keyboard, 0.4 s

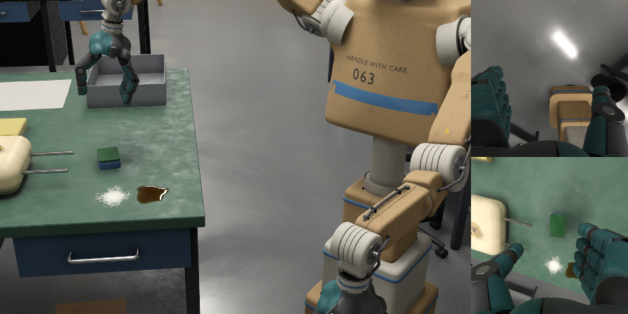R -388 610 1714, -20 98 -1, 94 20 29, 99, tips 0 -63 181, 43 61 184, 14 61 184, -14 61 184, -43 61 184. L 222 898 930, 0 100 0, -78 0 63, 156, tips 0 97 180, 43 -93 183, 14 -93 183, -14 -93 183, -43 -93 183. Camera 1731, 0 44 90, 100 0 0

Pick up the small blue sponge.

R> f42 w1 L> f43
